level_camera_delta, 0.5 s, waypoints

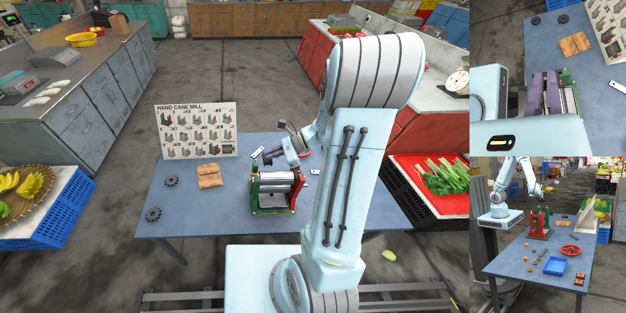R 123 469 415, -85 53 -2, -3 0 100, 7. Base. Head 0 49. Camera 779, 0 76 65, 100 0 0

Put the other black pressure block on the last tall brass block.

R467548499500499500493 B500500500
